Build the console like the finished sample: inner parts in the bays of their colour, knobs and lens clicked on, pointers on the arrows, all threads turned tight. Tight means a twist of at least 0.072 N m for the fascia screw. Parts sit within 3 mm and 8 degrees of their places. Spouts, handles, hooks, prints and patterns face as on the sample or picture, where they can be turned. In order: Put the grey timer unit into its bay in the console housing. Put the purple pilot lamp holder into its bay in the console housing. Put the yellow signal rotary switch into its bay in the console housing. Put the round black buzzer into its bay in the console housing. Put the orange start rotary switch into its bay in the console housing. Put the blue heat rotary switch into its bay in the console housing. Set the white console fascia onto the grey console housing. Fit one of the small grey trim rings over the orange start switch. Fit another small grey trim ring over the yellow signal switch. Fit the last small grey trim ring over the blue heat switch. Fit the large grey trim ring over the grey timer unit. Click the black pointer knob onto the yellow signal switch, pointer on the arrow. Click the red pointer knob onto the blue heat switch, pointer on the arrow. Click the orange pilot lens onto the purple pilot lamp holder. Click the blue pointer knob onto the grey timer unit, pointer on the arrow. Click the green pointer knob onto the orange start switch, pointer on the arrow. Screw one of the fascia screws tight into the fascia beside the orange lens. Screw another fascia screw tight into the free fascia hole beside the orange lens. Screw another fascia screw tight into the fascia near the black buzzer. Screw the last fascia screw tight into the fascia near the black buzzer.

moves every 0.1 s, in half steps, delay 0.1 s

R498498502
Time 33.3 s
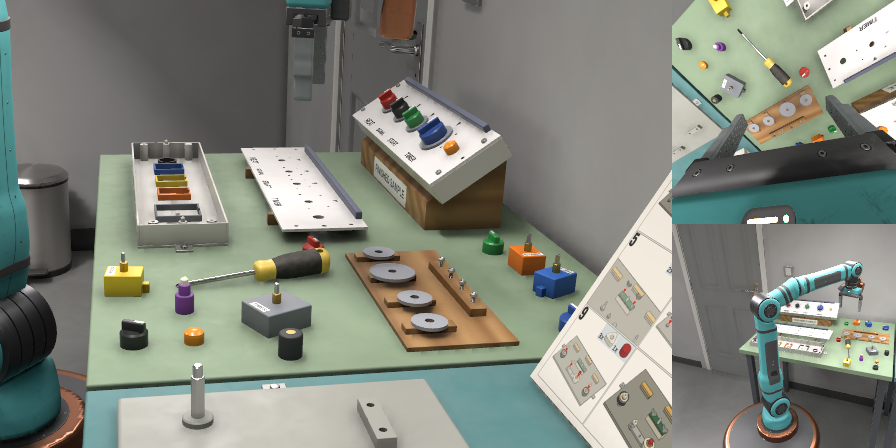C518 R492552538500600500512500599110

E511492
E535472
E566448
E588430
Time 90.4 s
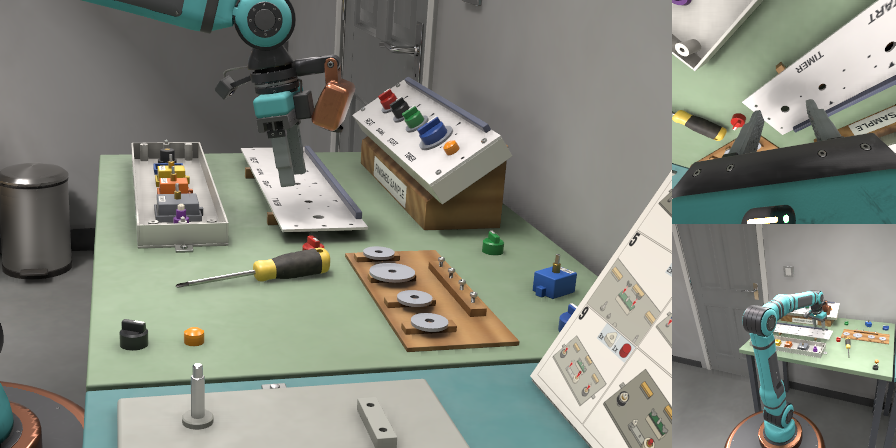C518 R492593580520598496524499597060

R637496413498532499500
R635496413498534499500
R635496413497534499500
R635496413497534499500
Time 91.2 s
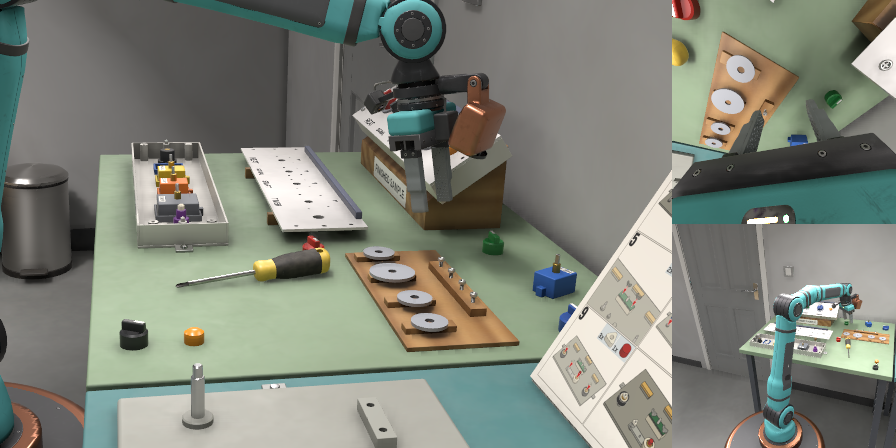C518 R540592550517598487559500580060

R633496417496532495500
R620496422496530495500
R608498432496526496500
R586504445497522497500
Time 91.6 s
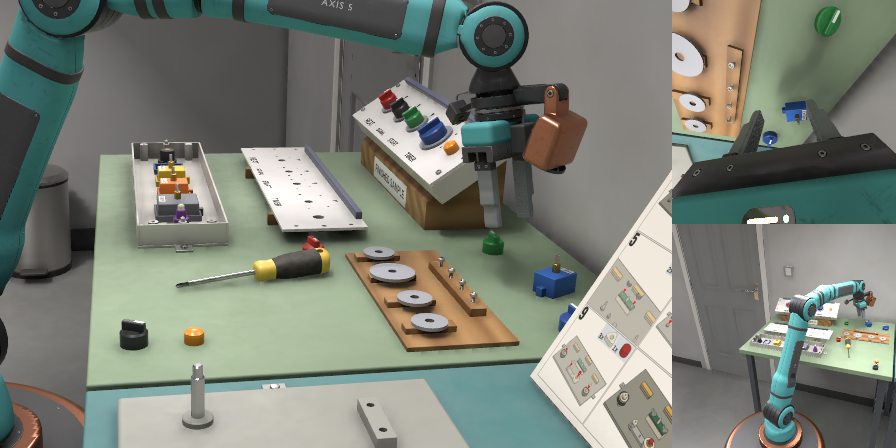C518 R560592537516597483572500569060

R568510457497516497500
R543516472498510499500
R523516485498506499500
hold
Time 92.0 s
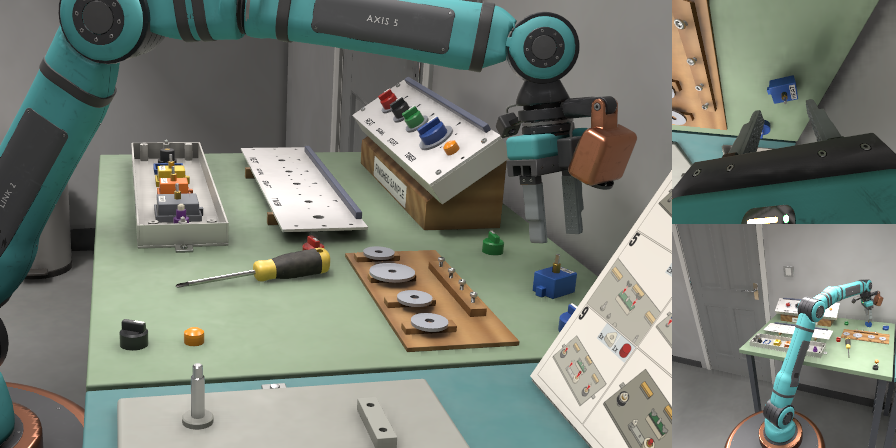C518 R572594530515597481578500562060

R500502500
hold
hold
R499514502
R499530502
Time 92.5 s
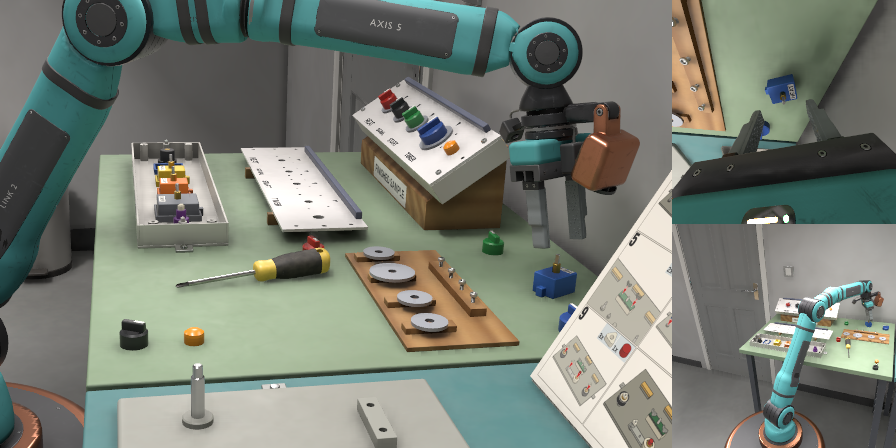C518 R572595529515597480579500562060

R499550502
R499556502
R497550500
R497536500
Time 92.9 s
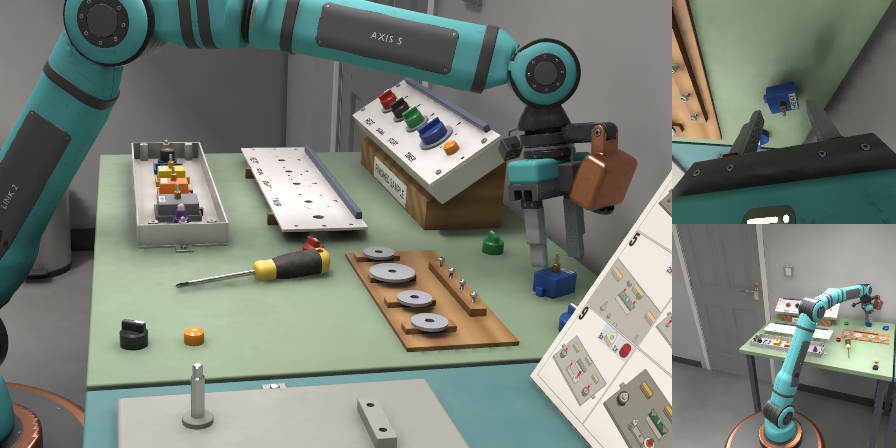C518 R572604530515597480579500562060

R497518500
hold
hold
R499496502500500500460
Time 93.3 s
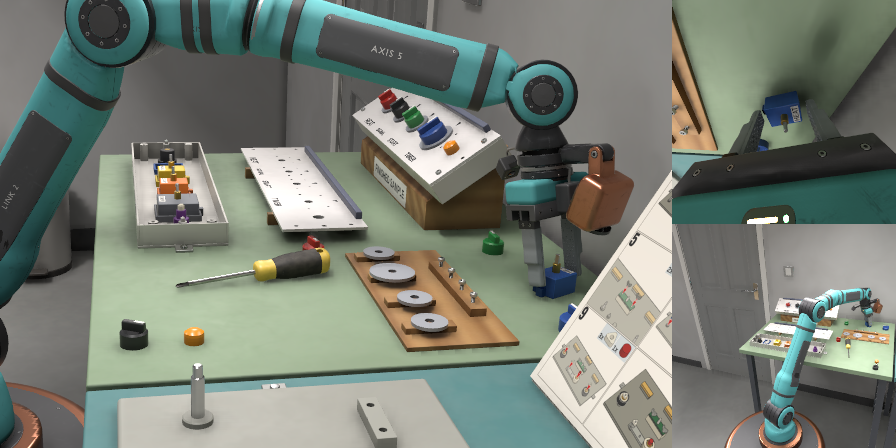C518 R572608529515597480579500562060

R499496502500500500460
R499496502500500500460
R497496500500500500490
R497496500500500500490
R497496500500500500490
hold
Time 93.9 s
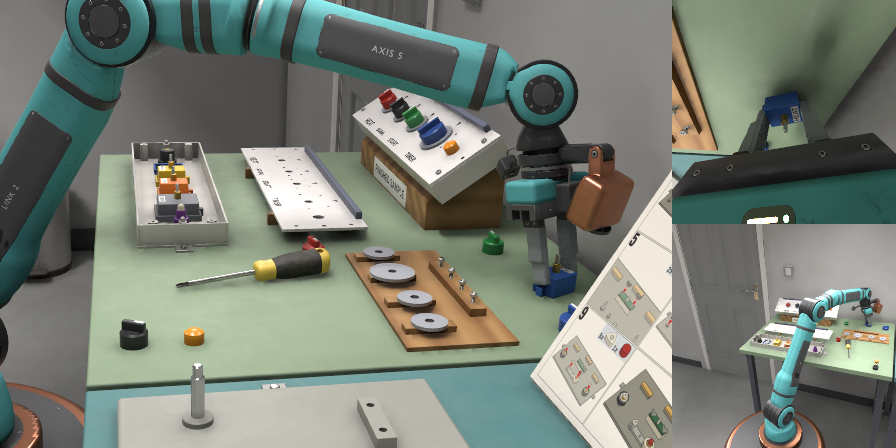C518 R572607530515597480579501562043

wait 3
R499484502
R496468502
R489438507500496500500
R477416513500492500500
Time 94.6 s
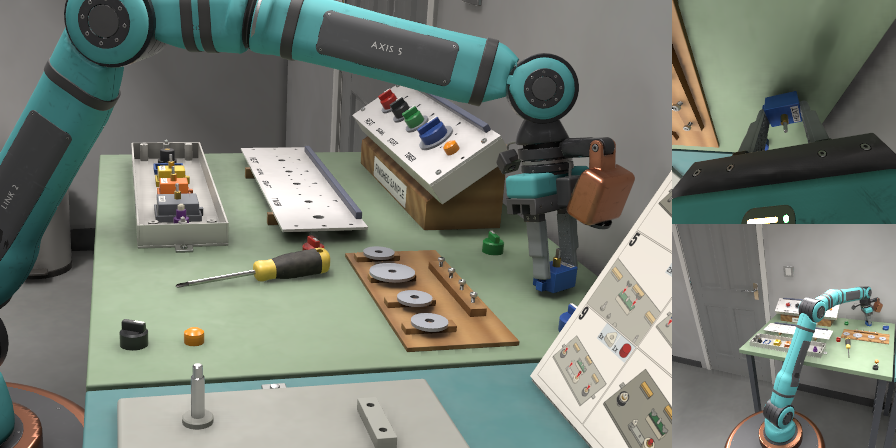C518 R572605530515597480579501562043

R455412528500482503500
R431430544501472508500
R401458563501460511500
R380480574502450513500
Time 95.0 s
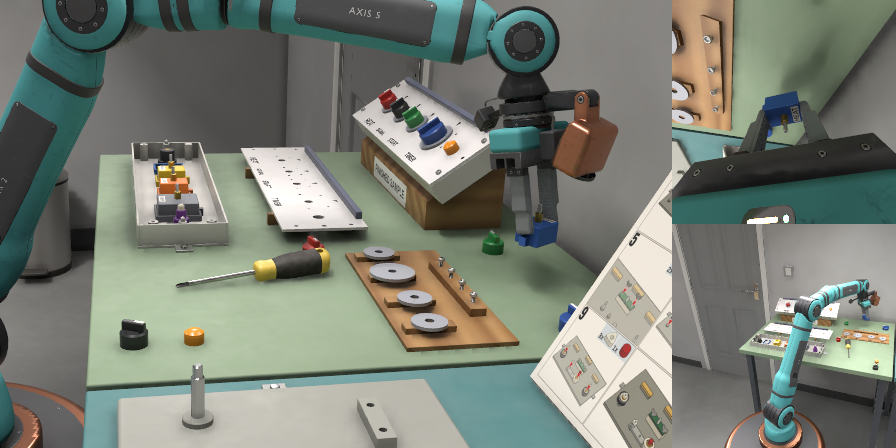C518 R561591536514597483568503573043

R367494583502446511500
R363496585503444513500
R364498585503444512500
R364498585504444512500
